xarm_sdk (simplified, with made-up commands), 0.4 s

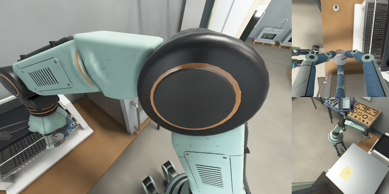R 369 362 293, 1 27 -96, 99 -15 -4, 29, tips 0 -23 145, 19 11 145, -20 12 145. Base. Head -32 44. Camera 51 167 672, 61 -38 -70, -53 -85 0
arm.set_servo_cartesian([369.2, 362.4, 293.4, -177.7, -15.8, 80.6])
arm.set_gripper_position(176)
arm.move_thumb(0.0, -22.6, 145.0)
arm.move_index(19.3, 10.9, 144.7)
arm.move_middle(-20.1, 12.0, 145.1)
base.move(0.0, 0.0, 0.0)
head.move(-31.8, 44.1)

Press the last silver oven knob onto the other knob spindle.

arm.set_servo_cartesian([365.6, 297.2, 371.0, -176.0, -21.7, 80.0])
arm.set_gripper_position(86)
arm.move_thumb(0.0, 5.0, 129.3)
arm.move_index(-13.4, -7.3, 120.8)
arm.move_middle(13.9, -9.0, 120.1)
base.move(-0.1, 0.0, 0.0)
